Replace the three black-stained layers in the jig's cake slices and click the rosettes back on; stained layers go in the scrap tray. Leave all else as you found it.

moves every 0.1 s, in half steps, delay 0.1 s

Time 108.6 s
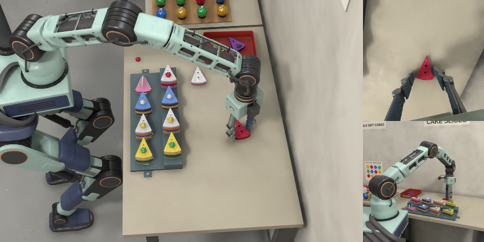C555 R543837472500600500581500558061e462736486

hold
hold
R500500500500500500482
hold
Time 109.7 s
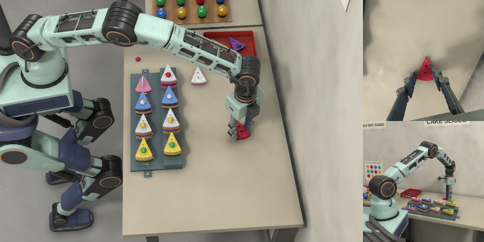C555 R542838472500600500581500558047e462737486

R500482500
R500454500
R498428501
R483412510
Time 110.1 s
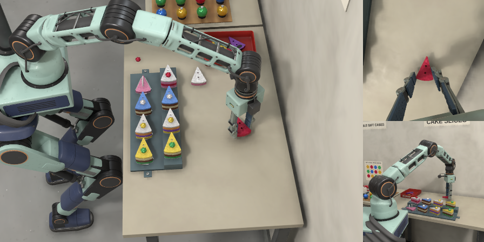C555 R542831472500600500581500558047e461735486

R464416521500502500500
R437436534500504500500
R418464543501506502500e433422516
R406484550501508502500e429426520
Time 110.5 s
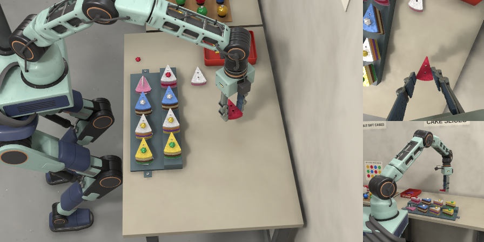C555 R532816478501600500582499557047e452721490

R406494552501508502500e432438526
R404500553499508503500e434444529
R407500551499506503500
R404500553501506502500
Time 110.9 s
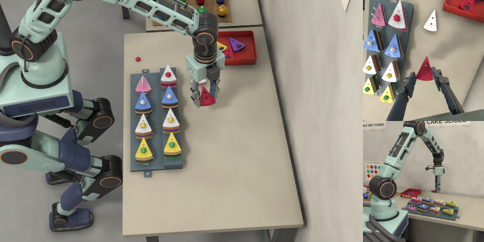C555 R512814489501600499586500552047e436706495

R406500552501508502500
R406500552502508503500
R406500552502506503500
R406500552501506502500
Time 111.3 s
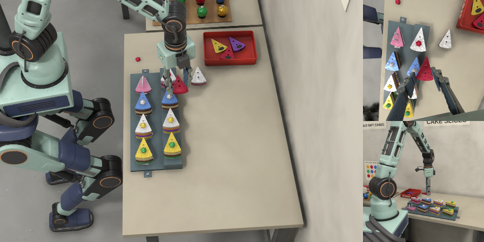C555 R492814501501600500588500547047e421696504

R404500553501508502500
R407506551501508502500
R414514547501506502500
R436528537501504502500
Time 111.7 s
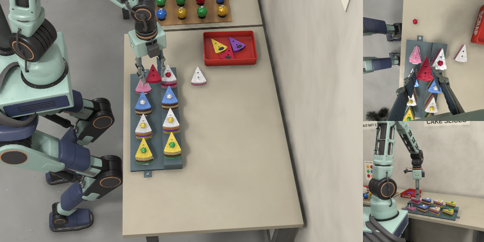C555 R471815512501600499591499542047e404691513

R458540524
R481536511501502502500
R495522503
R498510501
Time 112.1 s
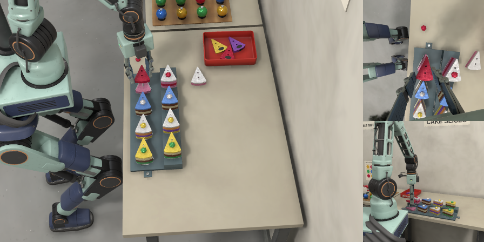C555 R463823517500600500591500540047e401690515

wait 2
R502500499
hold
R500502500
R501506502
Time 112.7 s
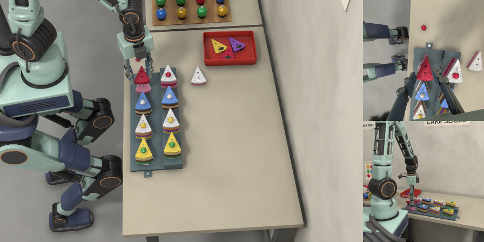C555 R463823517500600500591500540047e402690514

R501510502
R500514500
R499520498
R500526500
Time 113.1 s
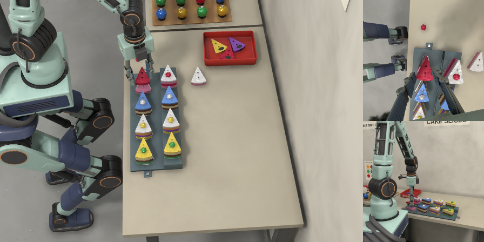C555 R463825517500600500591500540047e404691514

R500528500
R500528500
R498524501
R498518501
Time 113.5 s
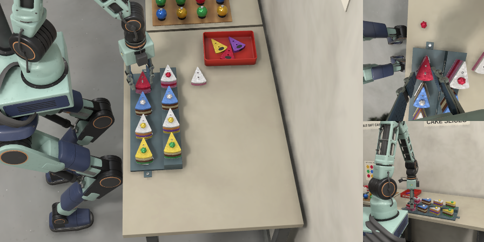C555 R463831517500600500592500540047e410692512

R500510500
hold
hold
R500504500500500500514
